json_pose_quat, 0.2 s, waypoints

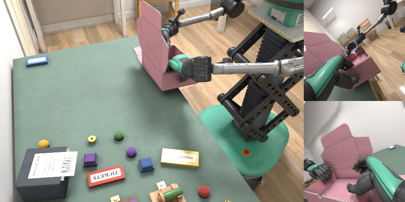R 502 -102 880, 24 94 -24, 91 -13 39, 48, tips 16 16 124, 21 78 126, 4 79 125, -12 80 122, -27 81 109. L 510 105 880, -2 -33 -94, 2 94 -33, 11, tips 16 -37 123, 21 -62 125, 4 -63 125, -12 -63 122, -28 -67 110. Base. Camera 885 800 1482, -26 -69 -68, -93 36 0
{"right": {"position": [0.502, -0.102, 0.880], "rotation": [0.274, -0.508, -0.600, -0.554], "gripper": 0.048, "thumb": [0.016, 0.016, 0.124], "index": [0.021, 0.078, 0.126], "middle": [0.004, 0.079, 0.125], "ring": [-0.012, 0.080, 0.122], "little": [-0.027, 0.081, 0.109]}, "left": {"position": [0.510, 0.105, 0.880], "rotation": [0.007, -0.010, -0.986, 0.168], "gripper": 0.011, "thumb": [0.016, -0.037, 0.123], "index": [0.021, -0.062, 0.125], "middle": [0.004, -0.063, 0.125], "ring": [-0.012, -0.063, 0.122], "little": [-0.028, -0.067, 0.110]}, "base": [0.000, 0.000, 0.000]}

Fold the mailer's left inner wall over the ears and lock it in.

{"right": {"position": [0.503, -0.100, 0.869], "rotation": [0.280, -0.509, -0.596, -0.554], "gripper": 0.052, "thumb": [0.009, 0.011, 0.124], "ring": [-0.015, 0.076, 0.122], "little": [-0.025, 0.079, 0.108]}, "left": {"position": [0.514, 0.112, 0.889], "rotation": [0.007, -0.006, -0.973, 0.232], "gripper": 0.000, "thumb": [0.018, -0.060, 0.113], "index": [0.020, -0.048, 0.120], "middle": [0.004, -0.056, 0.122], "ring": [-0.012, -0.059, 0.121], "little": [-0.028, -0.064, 0.109]}, "base": [0.000, 0.000, 0.001]}
